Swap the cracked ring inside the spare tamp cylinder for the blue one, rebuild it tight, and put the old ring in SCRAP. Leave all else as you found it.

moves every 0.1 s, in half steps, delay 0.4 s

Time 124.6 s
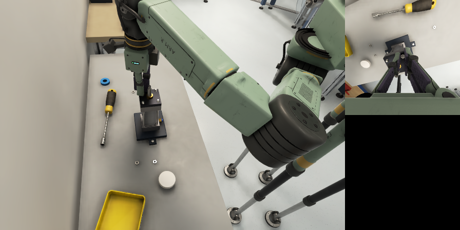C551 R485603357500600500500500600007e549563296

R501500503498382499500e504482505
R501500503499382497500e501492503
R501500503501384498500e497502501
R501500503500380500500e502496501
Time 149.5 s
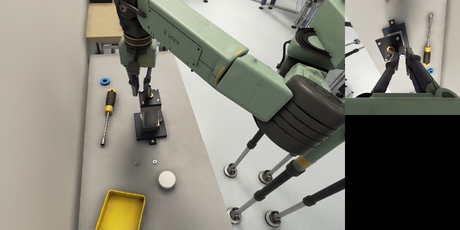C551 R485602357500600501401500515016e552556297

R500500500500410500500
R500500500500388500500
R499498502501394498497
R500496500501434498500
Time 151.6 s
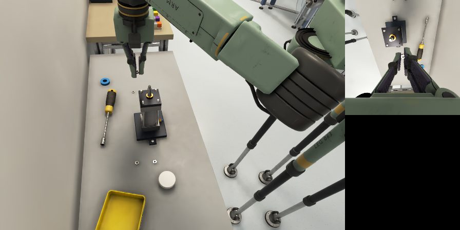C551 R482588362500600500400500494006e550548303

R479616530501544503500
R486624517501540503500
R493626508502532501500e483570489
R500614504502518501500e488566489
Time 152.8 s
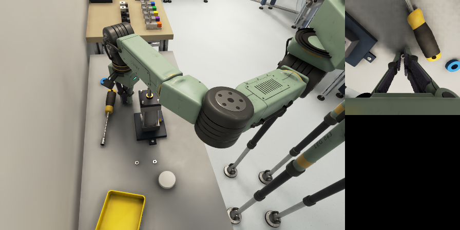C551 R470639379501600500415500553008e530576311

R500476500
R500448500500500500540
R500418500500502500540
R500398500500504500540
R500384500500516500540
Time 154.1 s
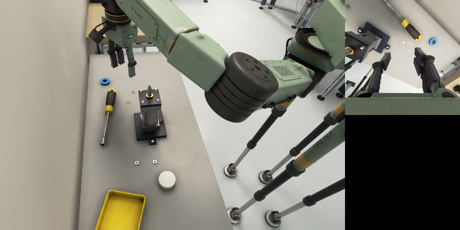C551 R472595376500600500434500575067e535556313

R559508429499536497500e572498443
R543516450501532498500e550508459
R524524472501528498500
R509542487498516499500
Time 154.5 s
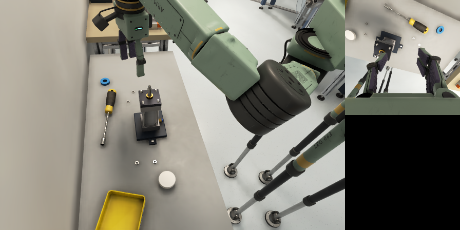C551 R484587362499600500458500591074e547556301

R502560496
R500570500e510512490
R500574500501500498500e514502491
R500556500
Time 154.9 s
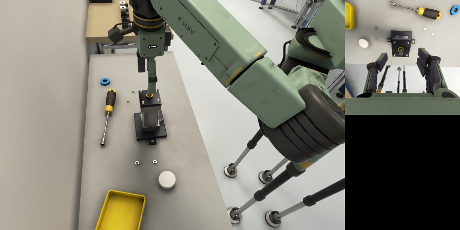C551 R491592353499600501480499598074e555559294

R500536500500500500480
R500520500
hold
hold
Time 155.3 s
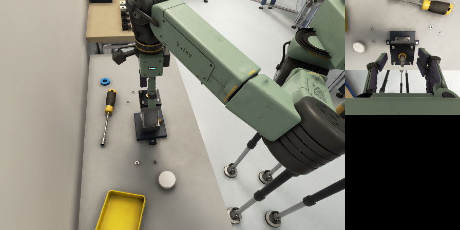C551 R492607353500600500481500598074e556562292

R500500500
hold
hold
R500500500500500500492
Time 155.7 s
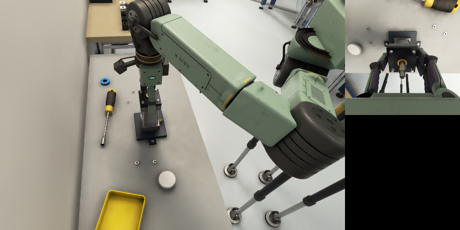C551 R491610353500600500481500598062e556563292

hold
hold
R500482500
R500462500
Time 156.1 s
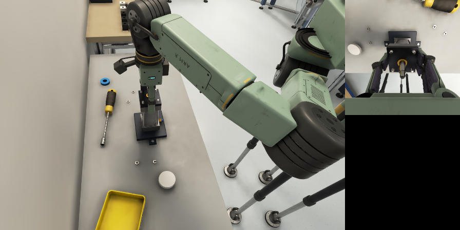C551 R492610353500600500481500598059e556563291

R500438500
R502424501
R500422500
R501434503
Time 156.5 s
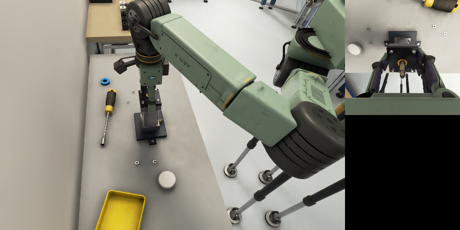C551 R492609353501600500481500598059e556563292

R501452514
R502472530
R503484561
R504492589
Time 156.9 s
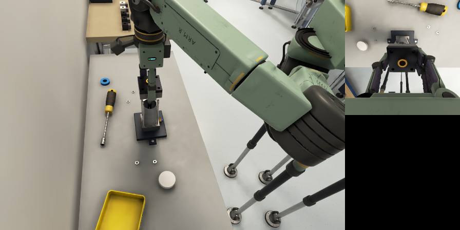C551 R492593353500600500481500598059e557554295

R507506601
R506524594
R506550578
R504574564
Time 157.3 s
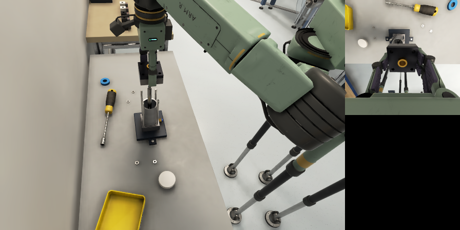C551 R492588362501600500481500598059e551549301

R503596545
R502612530e470554497
R500622516e475560491
R502616505
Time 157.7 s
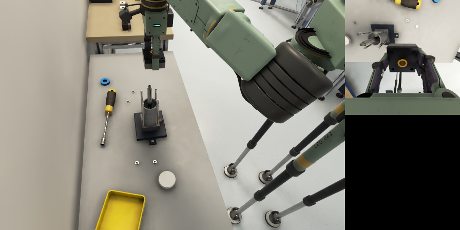C551 R493596382501600499481501598059e542550309

R502604501502500501500
R500586500
R501560498
R501540498500500500515
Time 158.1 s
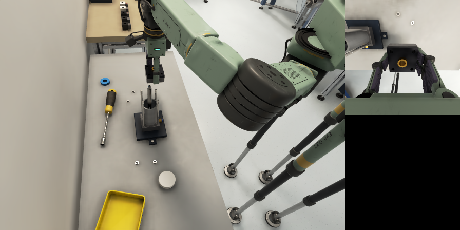C551 R493621388501600499481501598059e536561309

R500518500
R500504500
hold
hold
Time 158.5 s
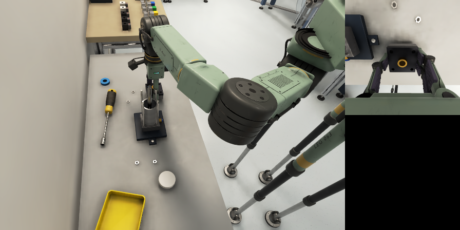C551 R493638388500600500481500598059e535568308

hold
hold
hold
R500476500
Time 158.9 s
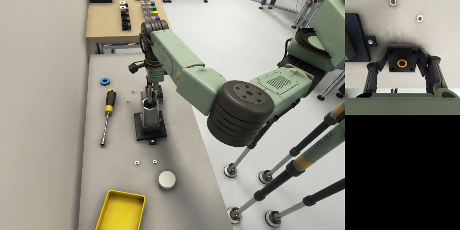C551 R493639388500600500481500598074e534568308

R500448500500500500460
R501420498500502500460
R500400500500504500460
R500388500500516500460
R500384496500528500462
R499384486500534500500e512470504
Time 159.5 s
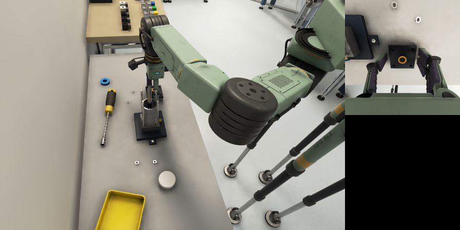C551 R494632388500600500481500598071e536563308

R498390474500536500500
R498410458498536499500
R496432441498536499500
R494458422500534500500
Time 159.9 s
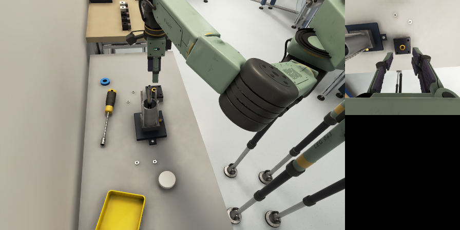C551 R494607387500600500495500600038e539554309

R493480408500534500500
R492496400498536499500
R493506408498534499500e546510461
R496514432498532499500e540502472
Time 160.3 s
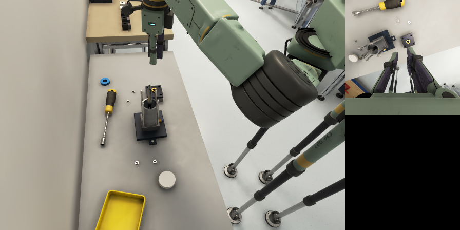C551 R493589377499600501522500598022e545553304

R499520456498530499500
R499536481498518499500
R498552495
R500566500e508522486
